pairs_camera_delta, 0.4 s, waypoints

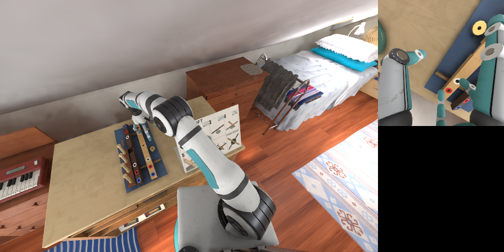R -279 2 919, 13 55 82, -99 13 7, 94, tips 0 -60 146, 113 -37 129, 31 43 147, -31 43 147, -112 -36 130. Base. Camera 828, 0 -61 -79

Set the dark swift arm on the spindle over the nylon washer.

position x=-63 y=+43 z=-29 rotation rx=+0.0 ry=-1.0 rz=-3.4 grip=-33 thumb thumb_x=+0 thumb_y=+15 thumb_z=+0 index index_x=+0 index_y=+0 index_z=+0 middle middle_x=-11 middle_y=-16 middle_z=+0 ring ring_x=+11 ring_y=-16 ring_z=+0 little little_x=-2 little_y=+0 little_z=-2 | base forward=+0 left=+0 turn_left=+0.0
